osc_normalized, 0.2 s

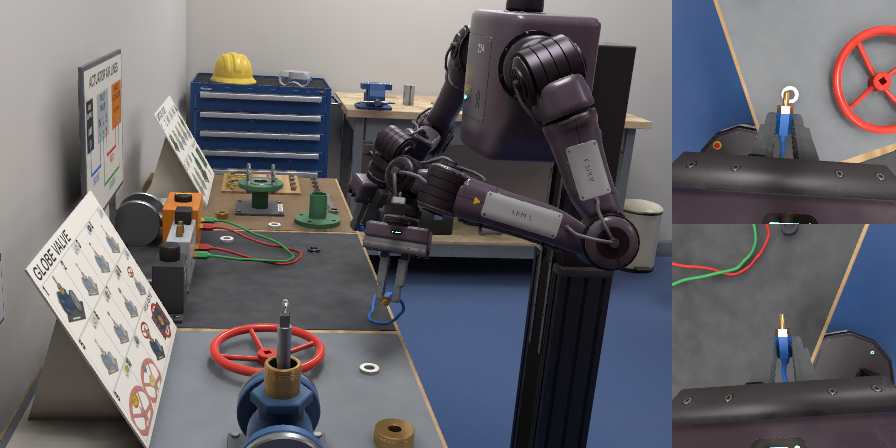R 319 -162 130, 26 -28 -92, -90 -42 -13, 17. L 322 264 128, 16 36 -92, 92 -39 1, 17. Base. Camera 567 1565 627, -11 -96 -28, -99 10 5

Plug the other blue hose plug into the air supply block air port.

[0.053, 0.035, 0.097, -0.040, -0.031, 0.197, 1.00, 0.047, -0.162, 0.103, 0.020, -0.042, -0.212, 1.00, 0.000, 0.000, 0.000]
